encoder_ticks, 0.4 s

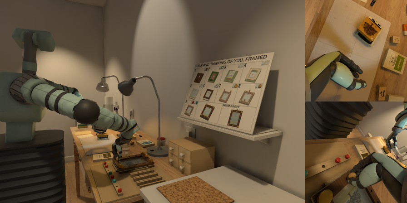R joints 58 59 -73 88 135 -71 -67, 431 -201 61, 0 0 -100, -36 93 0, 8, tips 12 26 104, 17 49 106, 3 46 105. L joints 62 67 -87 128 54 -88 -86, 447 241 112, 90 -15 -42, 33 -41 85, 13, tips 10 -16 105, 17 -43 105, 3 -42 105. Torso joints 270. Base. Camera 198 -1168 445, 41 91 -9, 91 -41 -1
2709,2715,1222,3046,3586,1245,1287,8,12,26,104,17,49,106,3,46,105,2749,2812,1059,3508,2661,1045,1070,13,10,-16,105,17,-43,105,3,-42,105,270,0,0,2048

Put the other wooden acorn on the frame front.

2703,2707,1222,3034,3582,1248,1280,0,13,37,101,17,39,102,3,45,104,2750,2811,1059,3507,2662,1046,1069,13,10,-16,105,17,-42,105,3,-41,105,270,0,0,2048
